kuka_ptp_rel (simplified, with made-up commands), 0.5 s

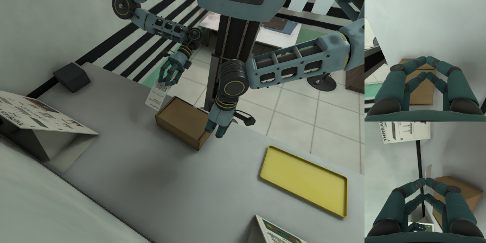R joints 40 45 -110 131 -39 -102 -73, 360 -145 161, 91 -12 -39, -39 5 -92, 0, tips 18 -5 131, 19 7 131, -19 5 130, -19 -7 130. L joints 90 34 -114 99 -96 66 59, 462 128 147, 3 0 -100, 99 -13 3, 0, tips 19 9 130, 19 -5 130, -19 -3 131, -19 10 131. Torso joints 863. Base. Camera 792 179 653, -50 -28 -82, -48 88 -1

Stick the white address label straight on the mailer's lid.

R: PTP_REL {A1 -3.59, A2 -21.24, A3 5.55, A4 -17.13, A5 4.74, A6 -2.25, A7 -3.62}
R: GRIP(0.4)
L: PTP_REL {A1 -2.82, A2 -9.30, A3 1.45, A4 -6.20, A5 -0.13, A6 0.30, A7 3.63}
L: SET_index({index_x 0.0, index_y 0.1, index_z -0.9})
